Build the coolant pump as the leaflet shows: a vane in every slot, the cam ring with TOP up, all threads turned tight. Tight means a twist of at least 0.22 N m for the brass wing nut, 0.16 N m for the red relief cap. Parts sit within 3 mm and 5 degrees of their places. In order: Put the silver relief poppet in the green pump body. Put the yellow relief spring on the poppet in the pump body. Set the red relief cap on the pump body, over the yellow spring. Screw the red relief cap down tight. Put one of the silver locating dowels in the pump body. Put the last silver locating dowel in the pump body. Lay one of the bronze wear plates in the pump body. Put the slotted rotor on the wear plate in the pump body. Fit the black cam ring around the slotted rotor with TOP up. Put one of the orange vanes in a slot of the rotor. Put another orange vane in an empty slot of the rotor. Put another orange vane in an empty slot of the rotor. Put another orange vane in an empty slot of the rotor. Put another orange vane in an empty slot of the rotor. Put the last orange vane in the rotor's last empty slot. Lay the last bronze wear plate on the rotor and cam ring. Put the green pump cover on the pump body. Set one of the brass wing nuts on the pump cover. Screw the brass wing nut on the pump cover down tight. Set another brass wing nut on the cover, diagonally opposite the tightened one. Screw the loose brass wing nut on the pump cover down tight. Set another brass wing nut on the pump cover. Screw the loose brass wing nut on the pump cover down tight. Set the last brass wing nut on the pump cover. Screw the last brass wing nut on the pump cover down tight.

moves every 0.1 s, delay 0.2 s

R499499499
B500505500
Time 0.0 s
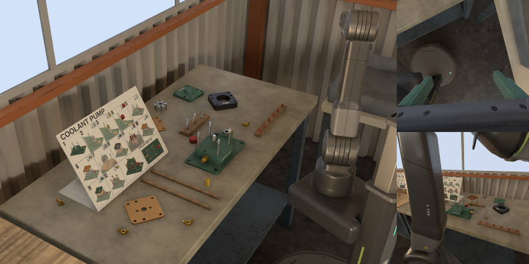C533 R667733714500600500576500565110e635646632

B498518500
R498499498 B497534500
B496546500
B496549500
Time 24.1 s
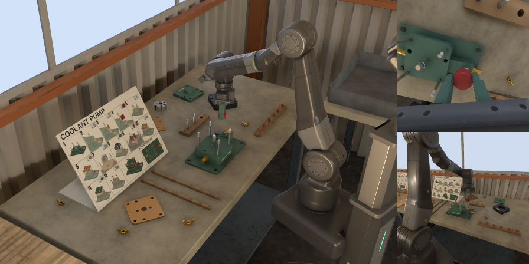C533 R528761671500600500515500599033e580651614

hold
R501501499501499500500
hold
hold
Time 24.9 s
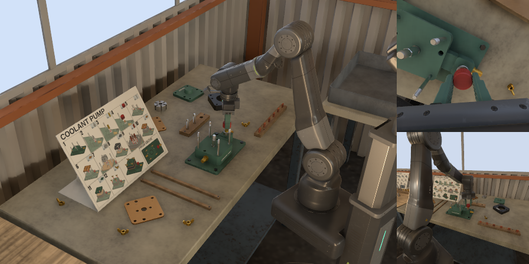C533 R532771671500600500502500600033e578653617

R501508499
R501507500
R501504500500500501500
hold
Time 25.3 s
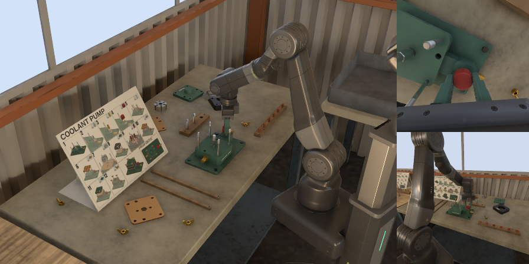C533 R532777671500600500502500600033e575654619

hold
R500501500500522500500
R500501500500544500500
R500501500500554500500
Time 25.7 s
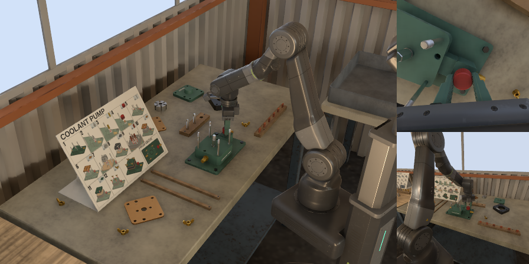C533 R532778671500600500502500600033e574655619

R500501500500554500500
R500501500500554500500
R500501500500555500500
R501501500500555500500
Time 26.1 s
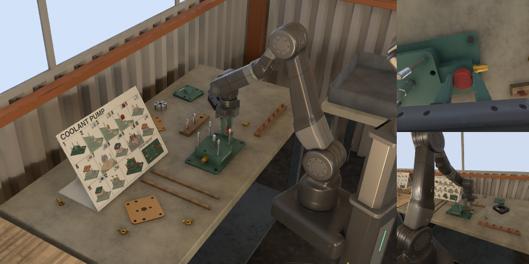C533 R532778671500600500566500575033e574655619

R501501500500554500500
R501501500500554500500
R501501500500555500500
R501501500500555500500
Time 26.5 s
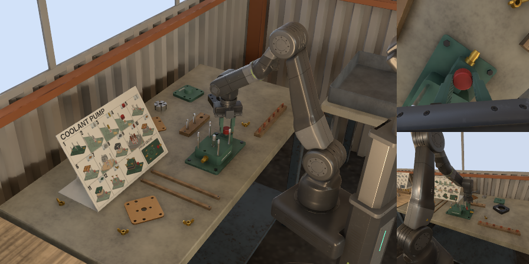C533 R532778671500600500600500505033e574655619

R501501500500555500500
R501500500500555500500
R501500500500554500500
R502500500500554500500
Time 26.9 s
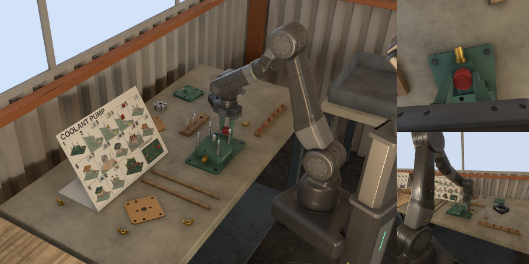C533 R532778671500600500573500432033e574655619

R502500500500554500500
R502500500500554500500
R502500500500550500500
R502500500500532500500
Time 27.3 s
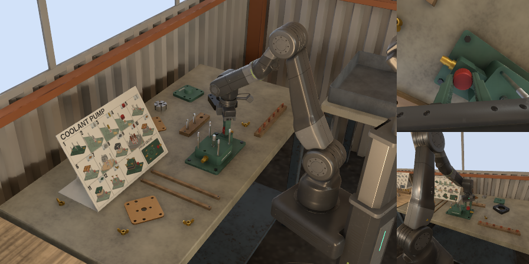C533 R532778671500600500502500400033e574655619

R502500499500512500500
hold
hold
R502500499500500500510
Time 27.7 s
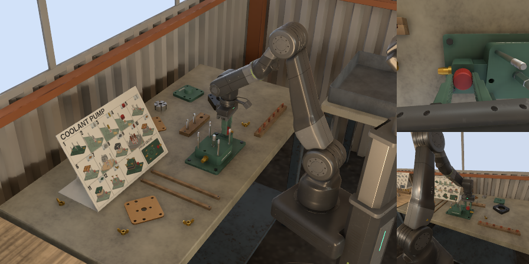C533 R532778671500600500455500411033e574655619

R502500499500500500509
hold
R501500500500499500500
R500499500500496500500
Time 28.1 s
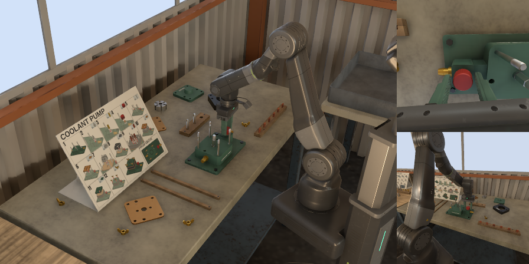C533 R532778671500600500455500411043e574655619

R500499500500478500500
R501499499500458500500
R501500499500449500500
R501500499500447500500
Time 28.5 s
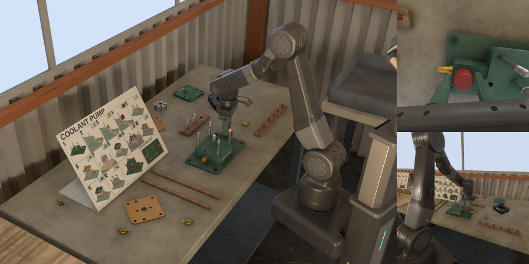C533 R532778671500600500476500403042e574655619

R501499500500447500500
R501499500500447500500
R500499499500447500500
R500500499500447500500
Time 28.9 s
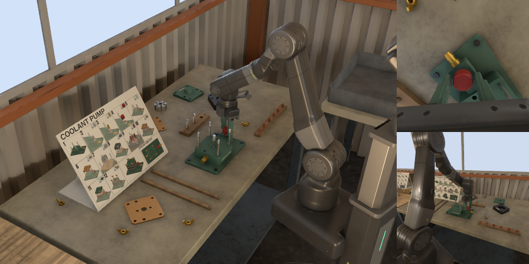C533 R532778671500600500551500414042e574655619

R501500499500447500500
R501499500500447500500
R501499500500447500500
R501499500500447500500
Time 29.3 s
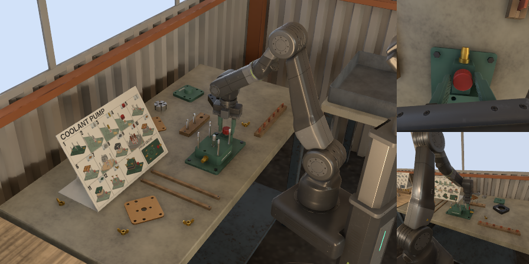C533 R532778671500600500597500476042e574655619

R501500499500447500500
R501499499500447500500
R501499499500447500500
R501499500500447500500
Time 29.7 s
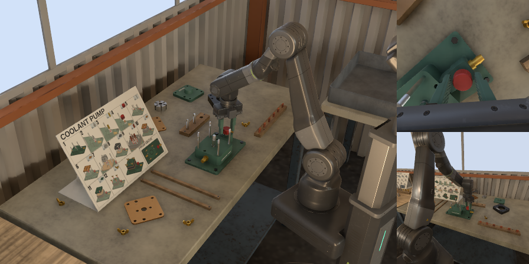C533 R532778671500600500586500551042e574655619

R500500500500448500500
R500500499500448500500
R501499499500447500500
R501499499500447500500
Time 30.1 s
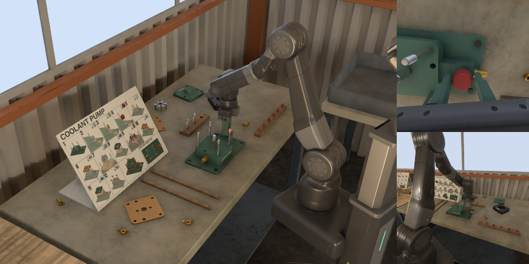C533 R532778671500600500525500597042e574655619

R501499500500447500500
R501500500500447500500
R501500499500447500500
R501499499500447500500
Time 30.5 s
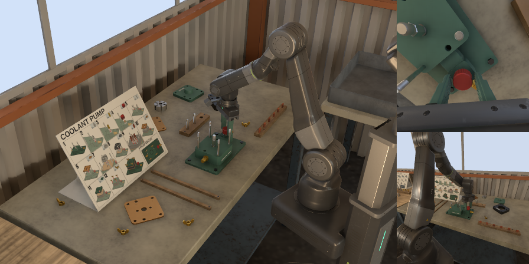C533 R532778671500600500449500586042e574655619

R501499499500447500500
R501499500500447501500
R501500500500447501500
R501499499500451500500
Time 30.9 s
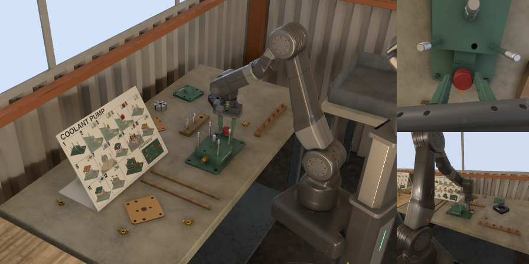C533 R532778671500600500403500525042e574655619

R500499499501469500500
R500499499500488500500
R501500500500498500500
R501500500500500500460
